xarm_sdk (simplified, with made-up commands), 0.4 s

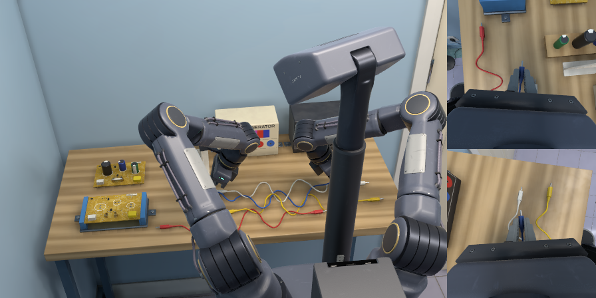R 510 -155 53, 13 -50 -85, -97 -25 0, 11. L 505 242 56, 8 51 -85, 99 -17 -1, 11. Base. Camera -735 232 1165, 79 -3 -61, -7 -100 -4
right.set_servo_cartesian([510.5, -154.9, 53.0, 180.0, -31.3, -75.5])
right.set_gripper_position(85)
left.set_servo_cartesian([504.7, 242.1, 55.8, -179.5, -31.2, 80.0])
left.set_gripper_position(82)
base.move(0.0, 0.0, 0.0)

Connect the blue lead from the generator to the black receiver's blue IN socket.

right.set_servo_cartesian([548.8, -168.1, 90.2, 179.8, -31.2, -50.4])
right.set_gripper_position(0)
left.set_servo_cartesian([549.2, 163.0, 68.2, -179.9, -31.1, 53.4])
left.set_gripper_position(1)
base.move(-0.1, 0.0, 0.0)
